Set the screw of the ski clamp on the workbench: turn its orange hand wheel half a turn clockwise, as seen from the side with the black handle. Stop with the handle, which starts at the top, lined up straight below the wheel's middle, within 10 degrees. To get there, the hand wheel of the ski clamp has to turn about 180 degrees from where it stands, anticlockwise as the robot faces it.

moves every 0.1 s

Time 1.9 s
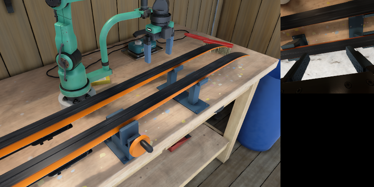C537 R518579399500600500577500564076

hold
R498501496
R496502488
R492505475
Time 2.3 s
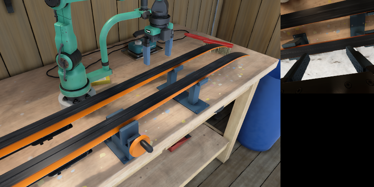C537 R517580395500600500577500564076

R488509461
R485513451
R484516446
R484519447
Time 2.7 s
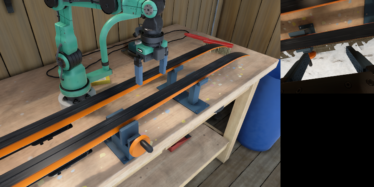C537 R511585376500600500577499564076

R484522448
R485523452
R487523459
R491518470
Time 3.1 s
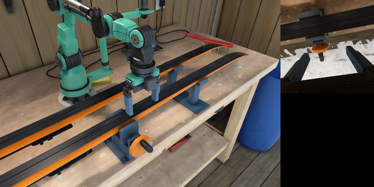C537 R505595357500600500577499564076

R494513480
R497507489
R499503496500499500500
hold
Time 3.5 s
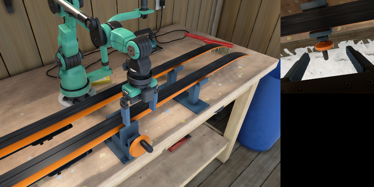C537 R504597353500600500576500564076

hold
R500500500500500500464
R502503495
R505508489
R509515482
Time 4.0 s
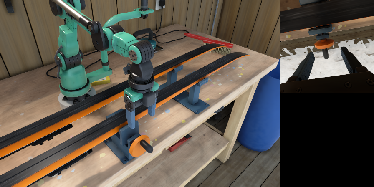C537 R506599350500600501576499564044

R511521477
R510527478499501500500
R508531482
R505529489
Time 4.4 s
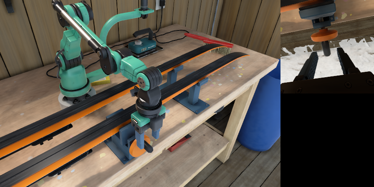C537 R509611342500600500577500564040

R502524495
R501517499
R500511500
hold
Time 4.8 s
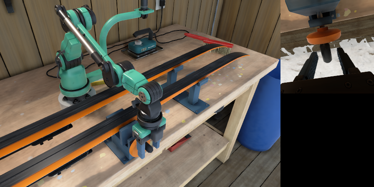C537 R510617341500600500577500564040

hold
R500500500
R500500500500500500474
hold
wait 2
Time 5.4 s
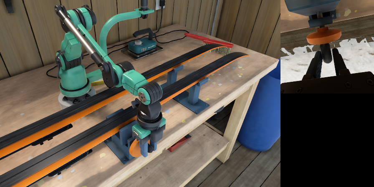C537 R510617341500600500577500564017

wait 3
R500500500500500500496
hold
hold
R501500501500500501500
R502500501499500502500
R504501503498500503500
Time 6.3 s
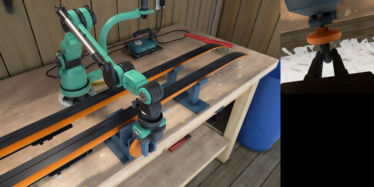C537 R510617341499600499577502564018

R506502504498500503500
R508504506497500504500
R508507506495500505500
R508510507495500506500
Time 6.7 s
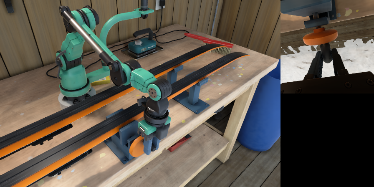C537 R511618343491599493577511563018

R507513506495500506500
R505515504495500506506
R502517502495500506505
R500518500495500506500
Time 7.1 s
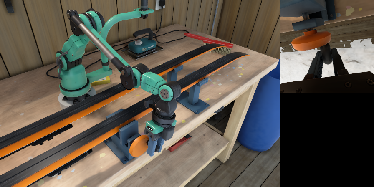C537 R513623344482597485575523562018

R497518498495500506500
R495518496494500507500
R493516494494500507500
R491514492495500506500
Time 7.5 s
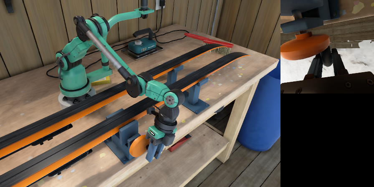C537 R512629343473594478572535560018

R490512492495500506500
R489509491495500506500
R489506491495500506500
R490504492496500505500
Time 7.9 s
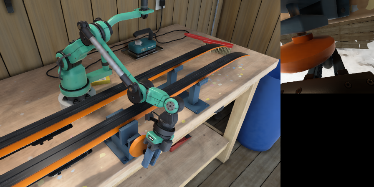C537 R509632341465589471569546557018

R492502493497500504500
R494501495
R495500496499500501500
hold
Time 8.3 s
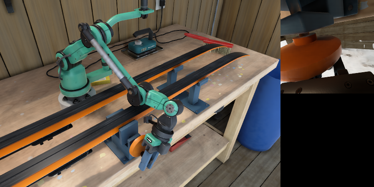C537 R507633339462587468567550555018

hold
hold
R500500500
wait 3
R500500500500500500516
hold
hold
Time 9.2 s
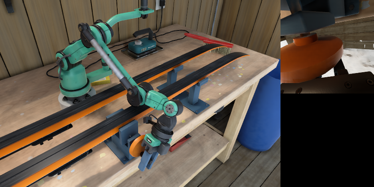C537 R507633339462587468567550555021

hold
hold
hold
R501498500500500500540
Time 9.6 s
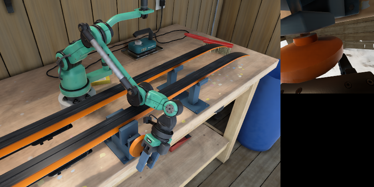C537 R507633339462587468567550555044

R502492501500500500540
R505484505500500500521
R510473510
R513462515
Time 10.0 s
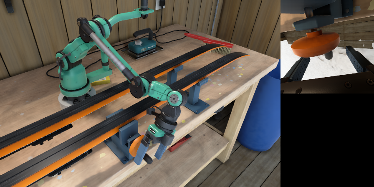C537 R510624342462587468567550555076

R514456519
R513454522
R510457522
R506463520
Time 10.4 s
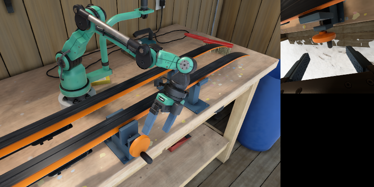C537 R514606350462587468567550555076

R503475515
R501484510
hold
hold
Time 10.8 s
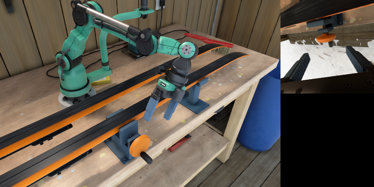C537 R515600354462587468567550555076

hold
hold
hold
hold
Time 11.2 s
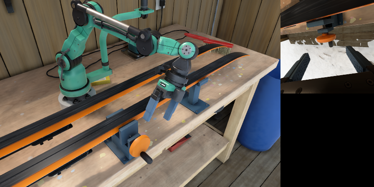C537 R515601354462587468567550555076

hold
hold
hold
hold
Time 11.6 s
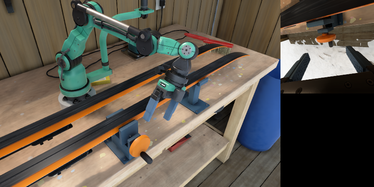C537 R515601354462587468567550555076

done
